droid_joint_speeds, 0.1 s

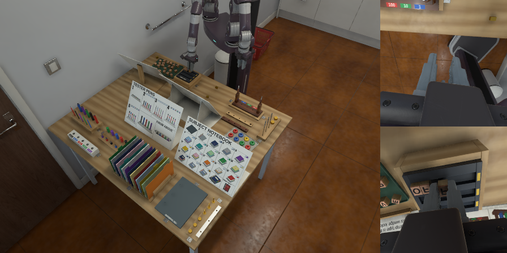R joints -45 38 30 88 -7 17 -156, 373 112 98, 12 7 -99, -46 89 0, 15. L joints 72 -1 17 130 -1 34 -50, 138 431 269, -1 0 -100, 35 -94 -1, 23. Torso joints 794. Base. Camera 1013 1646 1420, -24 -59 -77, -91 41 -3

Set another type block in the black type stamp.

[0.00, 0.05, 0.03, -0.03, -0.03, -0.05, 0.03, 0.90, 0.00, 0.00, 0.00, 0.00, 0.00, 0.00, 0.00, 0.75, 0.000, 0.000, 0.000, 0.00]
